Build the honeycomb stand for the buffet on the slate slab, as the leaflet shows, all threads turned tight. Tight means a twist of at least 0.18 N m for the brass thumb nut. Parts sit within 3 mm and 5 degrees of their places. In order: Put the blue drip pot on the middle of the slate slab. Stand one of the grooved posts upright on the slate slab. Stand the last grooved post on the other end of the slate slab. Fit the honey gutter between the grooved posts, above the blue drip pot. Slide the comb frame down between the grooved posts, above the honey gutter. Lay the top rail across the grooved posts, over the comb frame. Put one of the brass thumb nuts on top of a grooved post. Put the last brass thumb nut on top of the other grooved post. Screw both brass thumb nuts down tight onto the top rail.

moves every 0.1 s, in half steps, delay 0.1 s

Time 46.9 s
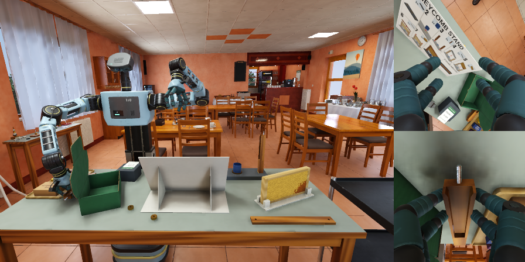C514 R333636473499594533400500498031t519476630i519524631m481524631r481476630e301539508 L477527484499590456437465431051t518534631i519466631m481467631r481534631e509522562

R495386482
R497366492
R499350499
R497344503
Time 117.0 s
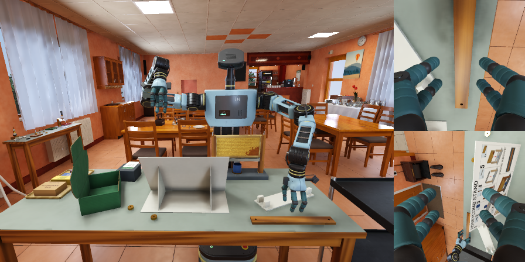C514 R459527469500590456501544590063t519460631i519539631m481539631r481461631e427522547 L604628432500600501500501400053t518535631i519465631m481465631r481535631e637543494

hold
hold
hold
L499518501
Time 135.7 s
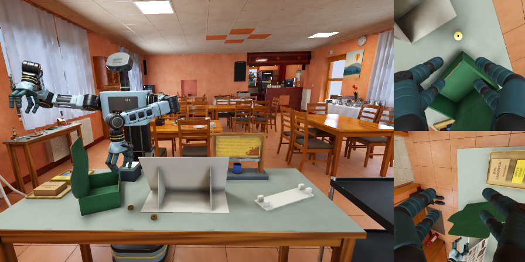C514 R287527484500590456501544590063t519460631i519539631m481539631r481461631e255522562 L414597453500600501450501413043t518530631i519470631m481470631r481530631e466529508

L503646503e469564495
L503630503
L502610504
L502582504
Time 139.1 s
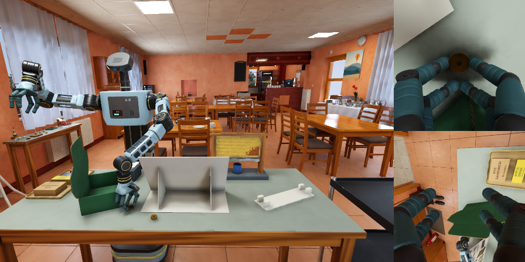C514 R287527484500590456501544590063t519460631i519539631m481539631r481461631e255521562 L416645455500600500449500414022t518519630i519480630m481492627r481507627e456552509

L501460501
L503452503
L502454504
L500462503
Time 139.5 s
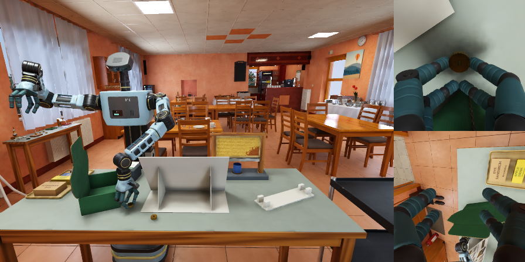C514 R287527484500590456501544590063t519460631i519539631m481539631r481461631e255521562 L416640455500600500449500414022t518519631i519480630m481492627r481507627e459549508

L500476503
L501486501
hold
hold
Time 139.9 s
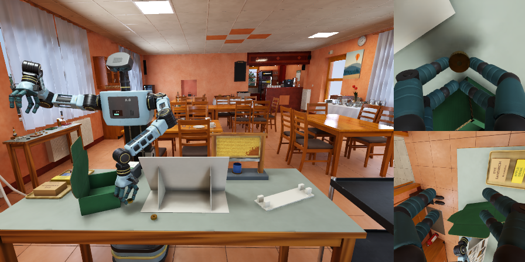C514 R287527484500590456501544590063t519460631i519539631m481539631r481461631e255521562 L416635455500600500449500414022t518519631i519480630m481492627r481507627e460547508

hold
L503482503
L501464501
L501438501
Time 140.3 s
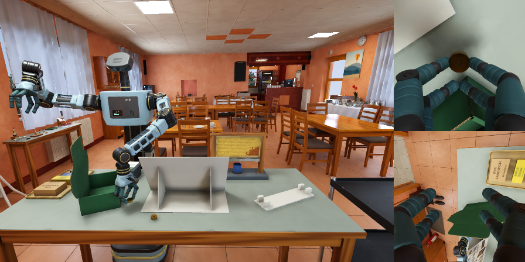C514 R287527484500590456501544590063t519460631i519539631m481539631r481461631e255521562 L416634455500600500449500414022t518519631i519480630m481492627r481507627e461546508

L501414501
L501388501
L503366503
L503350503
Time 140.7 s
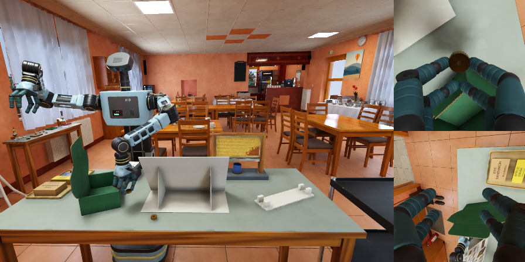C514 R287527484500590456501544590063t519460631i519539631m481539631r481461631e255521562 L416620455500600499449499414022t518519631i519480630m481492627r481507627e465540508

L502344504
L504342504
L510342507500500500500e516426509
L527346515497500500500
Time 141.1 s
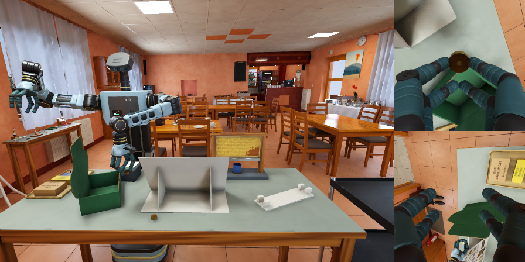C514 R287527484500590456501544590063t519460631i519539631m481539631r481461631e255521562 L416595455500600499449499414022t518519631i519480630m481492627r481507627e470529509

L550354526492500500500
L575368538486500500500
L595382548482500499500
L608394555479500499500
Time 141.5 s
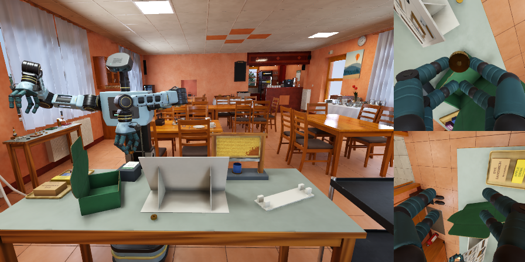C514 R287527484500590456501544590063t519460631i519539631m481539631r481461631e255522562 L426569459500600492449493414022t518519631i519480630m481492627r481507627e482517518

L613400558476500499500
L616404558476500499500
L616404558476500499500
L616404558479500499500
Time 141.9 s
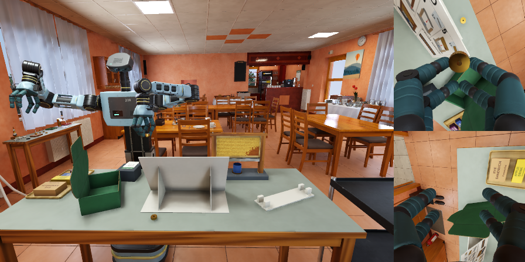C514 R287527484500590456501544590063t519460631i519539631m481539631r481461631e255522562 L442555467499598479449482416022t518519631i519480630m481492627r481507627e494515530

L616404558479500499500
L613406558479500499500
L610408555476500499500
L598418548479500499500
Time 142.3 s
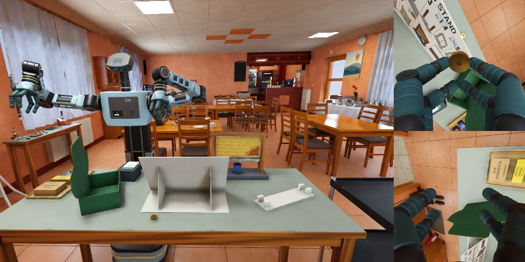C514 R287527484500590456501544590063t519460631i519539631m481539631r481461631e255522562 L461539476499594466449471419022t518519631i519480630m481492627r481507627e504517548

L583430543482500499500
L563448532487498499500
L544462523
L526478513496500499500
